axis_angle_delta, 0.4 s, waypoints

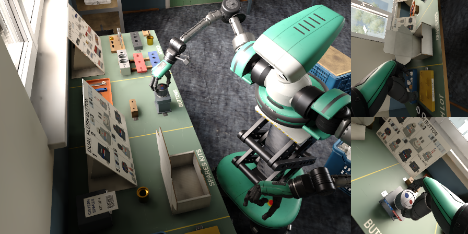R 430 -444 128, -1 -1 -100, 100 1 -1, 49, tips 15 14 124, 24 79 125, 6 77 125, -10 40 60, -21 40 54. L 534 297 179, 58 9 -81, -32 94 -13, 34, tips 15 -13 125, 15 -81 126, 6 -43 74, -10 -40 66, -21 -39 60. Base. Camera 1009 542 1047, -40 -59 -70, -83 55 0

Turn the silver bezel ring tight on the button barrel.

right position: 0.2 0.2 0.1; rotation: 0.01 -0.01 -1.00 39.1; gripper: 3.5; thumb: 0.2 2.0 -0.3; index: -0.1 -1.0 -0.1; middle: 0.0 -1.0 -0.2; ring: 0.0 0.2 -0.3; little: 0.0 0.2 -0.3
left position: 0.0 0.0 0.0; gripper: 3.4; thumb: 0.0 0.0 0.0; index: 0.0 0.0 0.0; middle: 0.0 0.0 0.0; ring: 0.0 0.0 -0.1; little: 0.0 0.0 0.0
base: 0.0 0.0 0.0
